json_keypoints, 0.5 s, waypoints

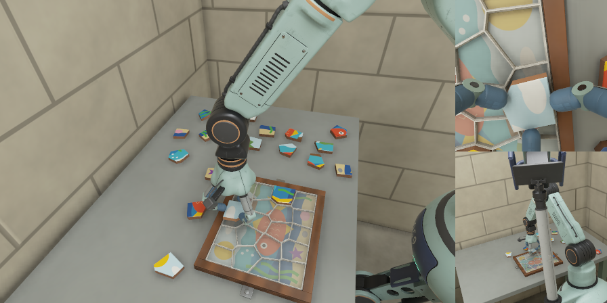R 469 61 42, 0 -1 -100, 76 -65 0, 42, tips 0 -32 133, 24 13 132, -23 14 132. Base. Camera 315 467 580, 29 -71 -64, -94 -33 -5
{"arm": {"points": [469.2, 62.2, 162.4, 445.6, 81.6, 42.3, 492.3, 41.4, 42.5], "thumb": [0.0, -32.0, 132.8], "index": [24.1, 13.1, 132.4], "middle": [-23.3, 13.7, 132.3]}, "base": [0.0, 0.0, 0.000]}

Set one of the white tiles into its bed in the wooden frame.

{"arm": {"points": [469.7, 64.1, 162.3, 451.9, 80.2, 42.4, 487.1, 48.7, 42.2], "thumb": [0.0, -26.3, 130.2], "index": [17.7, 7.9, 128.4], "middle": [-17.0, 10.1, 128.6]}, "base": [0.0, -0.1, 0.000]}
